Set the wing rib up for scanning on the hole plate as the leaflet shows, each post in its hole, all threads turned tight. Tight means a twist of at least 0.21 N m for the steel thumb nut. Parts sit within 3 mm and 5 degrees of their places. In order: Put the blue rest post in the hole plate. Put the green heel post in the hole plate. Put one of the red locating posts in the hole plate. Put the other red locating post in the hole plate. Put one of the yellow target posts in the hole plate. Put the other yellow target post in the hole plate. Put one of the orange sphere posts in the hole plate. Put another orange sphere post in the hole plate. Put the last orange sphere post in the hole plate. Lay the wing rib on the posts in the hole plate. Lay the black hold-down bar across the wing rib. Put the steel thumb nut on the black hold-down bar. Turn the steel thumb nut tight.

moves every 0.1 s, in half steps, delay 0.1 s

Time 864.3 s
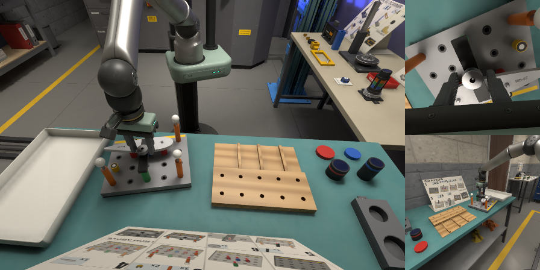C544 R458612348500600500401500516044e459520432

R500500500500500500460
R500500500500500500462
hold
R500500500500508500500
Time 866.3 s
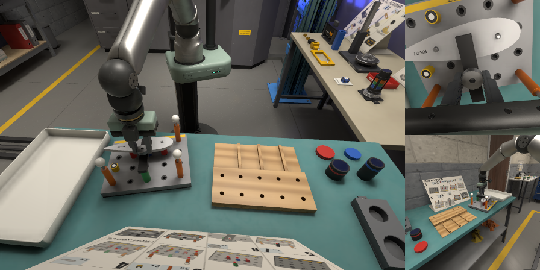C544 R458612348500600499600500490030e480519429

R499502502501616498500
R499502502501614498500
R499502502501614498500
R499502502501616498500
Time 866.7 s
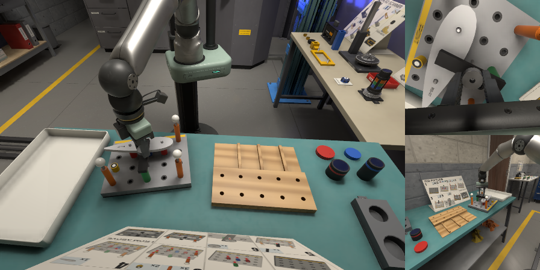C544 R458612348500600500556500417030e487521428

R499502502501616498500
R500502500500614500500
R500502500500614500500
R500502500500616500500
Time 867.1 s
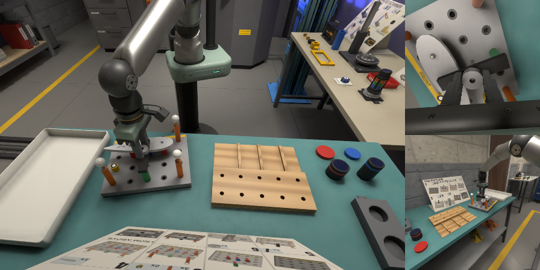C544 R458612348500600500483500401030e493524427

R500502500500614500500
R500502500500614500500e528522492
R500502500500616500500
R500502500500606500500
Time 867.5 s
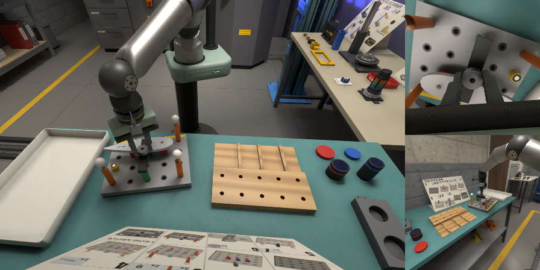C544 R458612348499600500409500459030e498527425

R500502500500566500500
hold
R498502499500504500500
hold
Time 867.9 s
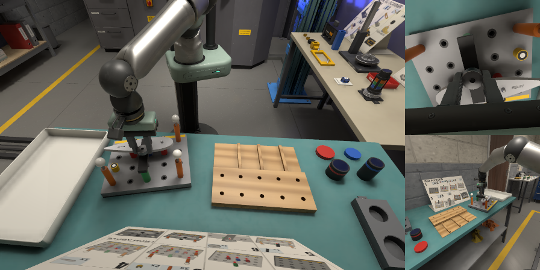C544 R458612348500600500400500499030e501530424

hold
R500502500500500500514
hold
hold
hold
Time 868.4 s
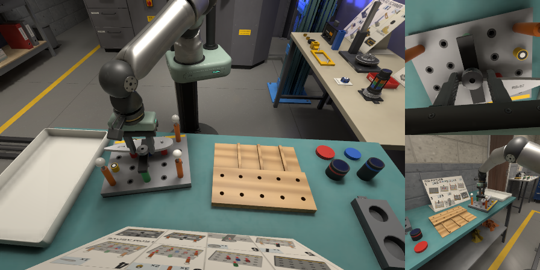C544 R458612348499600500400499499044e501530424

R500500500500492500500
R500500500500452500500
R498500499500410500500
R500500500500392500500
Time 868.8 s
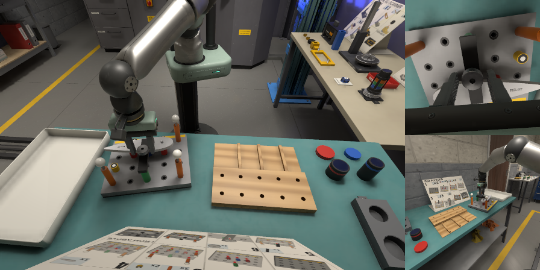C544 R458613348499600500401499484044e500529425

R500498500500388500500
R500498500500388500500e482486505
R500500500500388500500
R502502501500388500500
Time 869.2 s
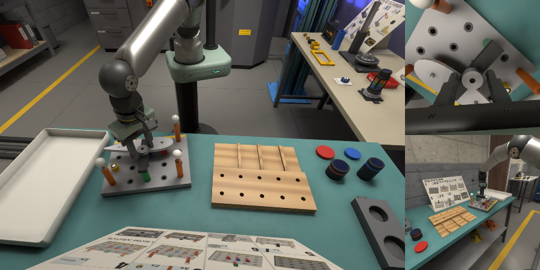C544 R458612348499600500446500416044e495525426

R500498500500388500500
R500498500500388500500
R500500500500388500500
R500500500500388500500
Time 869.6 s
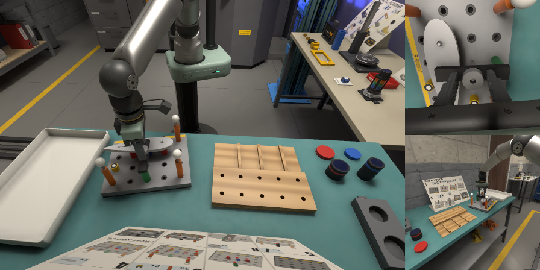C544 R458612348500600500528500404044e490522427

R500500500500390500500
R501500498500388500500
R500500500500388500500
R500500500500388500500
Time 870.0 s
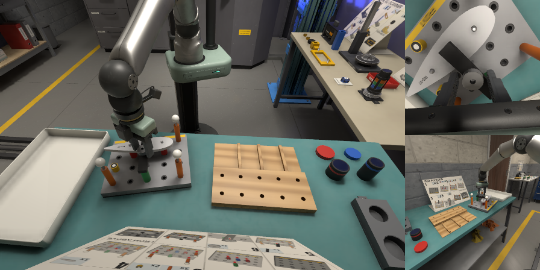C544 R458612348500600499591500458044e483520429

R500500500500388500500
R500500500500388500500e478498503
R500500500500388500500
R500500500500388500500
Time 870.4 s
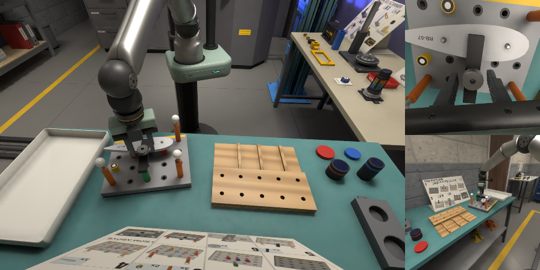C544 R458613348500600500591500541044e477519429

R500498500500388500500
R500500500500390500500
R500500500500390500500
R499500502500388500500
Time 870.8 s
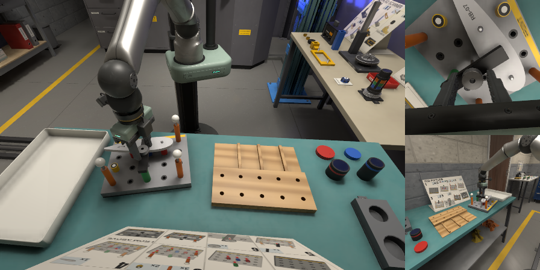C544 R458612348500600500529499596044e471518430

R500500500498388499500
R500500500498388499500
R500500500500396500500
R500500500500436500500
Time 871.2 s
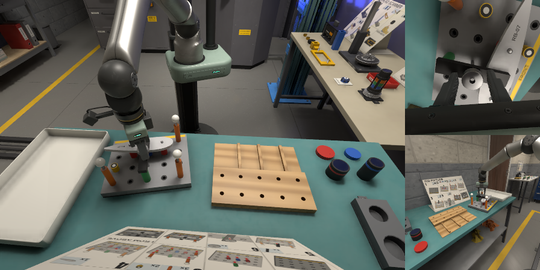C544 R458612348500600500447500585044e465519432

R500502500500478500500
hold
hold
R500500500500502500460
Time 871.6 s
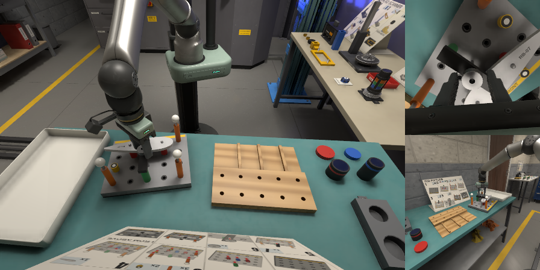C544 R458612348500600501425500566044e462519432

R500500500500500500460
R500500500500500500468
hold
R500500500500508500500
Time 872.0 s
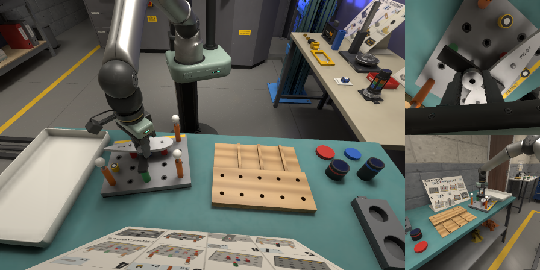C544 R458613348500600501425500566031e463519432

R500500500500548500500
R500500500500590500500
R500500500500608500500
R500500500500612500500
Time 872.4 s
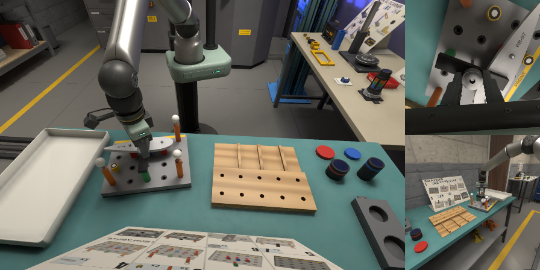C544 R458613348500600500453500588031e465519431

R500500500500612500500
R500500500500612500500
R499500502500612500500e535500494
R499500502500612500500
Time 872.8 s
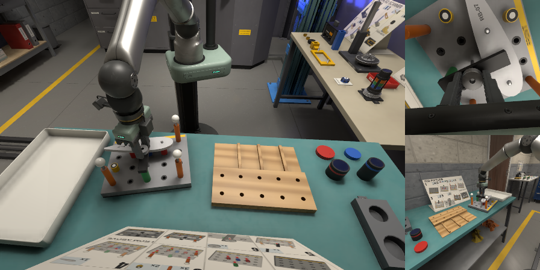C544 R458613348500600500535500594031e471518430

R499500502500612500500
R499500502500612500500
R499500502500612500500
R499500502501612498500
